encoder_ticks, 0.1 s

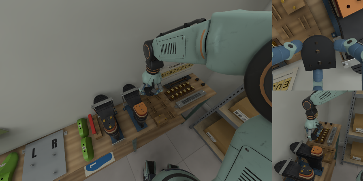R joints -27 13 104 -5 57 -40, 403 196 1051, 0 -2 -100, 36 93 -1, 55, tips 0 -35 147, 31 18 147, -30 18 146. Torso joints 278. Base. Camera 45 221 1519, 59 9 -80, 14 -99 0
1746,2195,3228,1990,2696,1595,55,0,-35,147,31,18,147,-30,18,146,278,0,0,2048

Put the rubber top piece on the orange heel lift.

1682,2158,3293,1981,2677,1513,40,0,-29,145,24,14,145,-25,14,145,278,0,0,2048
